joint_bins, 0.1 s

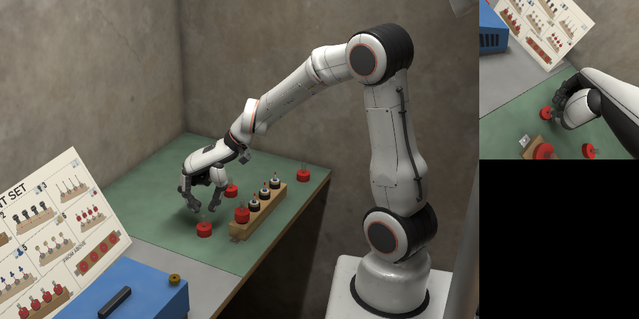R joints 33 10 123 48 34 -95, 554 -191 95, 2 1 -100, 99 13 2, 19, tips 21 46 176, 33 86 178, 9 87 177, -14 57 94, -30 55 84. Torso joints 568. Base. Camera 115 1012 959, 24 -84 -49, -96 -27 -1

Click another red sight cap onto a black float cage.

128 130 129 134 126 123 37 128 128 128 128 128 128 128 128 128 128 128 128 128 128 128 128 128 128 128
